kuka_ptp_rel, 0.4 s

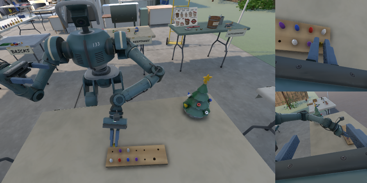R joints 39 29 8 116 -70 88 -25, 401 -155 370, 12 98 -14, 99 -12 3, 110. L joints 65 39 -77 97 -146 57 59, 613 134 76, 72 -16 -68, -18 -98 5, 12. Torso joints 313. Base. Camera 922 237 659, -75 6 -66, 11 99 -4

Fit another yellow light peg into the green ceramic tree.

R: PTP_REL {A1 0.22, A2 0.05, A3 -0.02, A4 -0.10, A5 0.06, A6 0.01, A7 0.12}
L: PTP_REL {A1 -5.52, A2 14.48, A3 5.02, A4 16.13, A5 -5.80, A6 6.22, A7 16.62}
L: GRIP(0.0)
SET_torso({t1 -1.3})
